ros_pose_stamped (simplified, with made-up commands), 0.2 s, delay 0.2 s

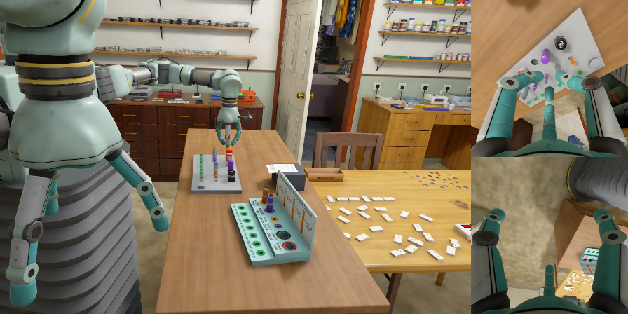R 379 -358 381, 0 0 -100, 0 100 0, 142, tips 0 -82 147, 71 41 147, -71 41 147. L 366 577 163, 0 0 -100, 12 -99 0, 23, tips 0 20 146, 17 -10 147, -17 -10 147. Base. Camera 579 -617 592, -14 92 -37, 98 17 4
right_pose: {position: {x: 0.3787, y: -0.3578, z: 0.3811}, orientation: {x: -0.001, y: -1.000, z: 0.000, w: 0.000}}
right_gripper: {position: 0.1421}
right_thumb: {thumb_x: 0.0000, thumb_y: -0.0818, thumb_z: 0.1467}
right_index: {index_x: 0.0707, index_y: 0.0408, index_z: 0.1467}
right_middle: {middle_x: -0.0707, middle_y: 0.0408, middle_z: 0.1467}
left_pose: {position: {x: 0.3657, y: 0.5766, z: 0.1627}, orientation: {x: -0.998, y: -0.060, z: -0.001, w: 0.001}}
left_gripper: {position: 0.0233}
left_thumb: {thumb_x: 0.0000, thumb_y: 0.0196, thumb_z: 0.1465}
left_index: {index_x: 0.0172, index_y: -0.0098, index_z: 0.1465}
left_middle: {middle_x: -0.0169, middle_y: -0.0099, middle_z: 0.1466}
base: {forward: 0.0000, left: 0.0000, turn_left: 0.000}

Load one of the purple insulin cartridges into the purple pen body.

left_pose: {position: {x: 0.3210, y: 0.6304, z: 0.1414}, orientation: {x: -0.975, y: -0.224, z: -0.002, w: -0.001}}
left_gripper: {position: 0.0231}
left_thumb: {thumb_x: 0.0000, thumb_y: 0.0194, thumb_z: 0.1469}
left_index: {index_x: 0.0170, index_y: -0.0097, index_z: 0.1471}
left_middle: {middle_x: -0.0172, middle_y: -0.0097, middle_z: 0.1472}
base: {forward: 0.0000, left: -0.0001, turn_left: 0.000}
